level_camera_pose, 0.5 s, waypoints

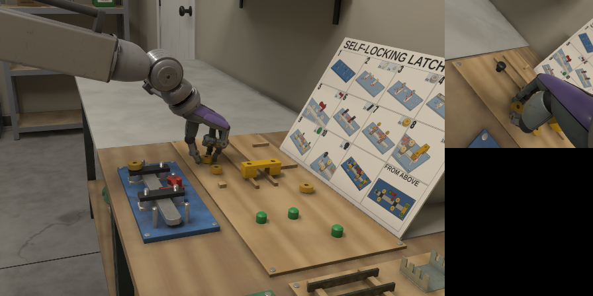R -26 362 910, 0 100 0, 82 0 57, 18, tips 15 29 121, 24 61 122, 6 65 122, -9 30 74, -18 31 66. Base. Camera 376, 1 35 94, 100 -3 0
R493590477500600500582500557018t500500500i500500500m500500500r500500500l500500500 B500500500

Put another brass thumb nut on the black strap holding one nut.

R494588477500600500582500557003t501508498i499495499m500498500r500498494l502500493
